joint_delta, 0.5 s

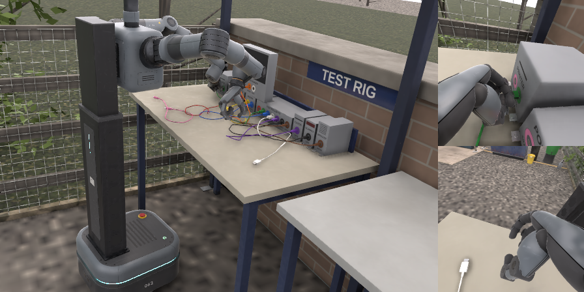R joints 84 110 -105 120 -86 102 45, 272 -436 993, 5 -47 -88, -97 19 -16, 18, tips 17 23 108, 26 71 109, 6 44 75, -13 40 67. L joints 92 29 -123 59 -116 60 -3, 727 199 883, 70 -6 -71, -1 -100 8, 0, tips 11 -54 98, 23 -37 101, 6 -45 63, -14 -43 57. Torso joints 679. Base. Camera -774 -1587 1568, 59 70 -41, 78 -62 7

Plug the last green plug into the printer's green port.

R502497501496502503499501t500500500i500500500m500500500r500500500 L518519492529505490497500t505519509i502478508m500502506r500502507 T498 B500500499
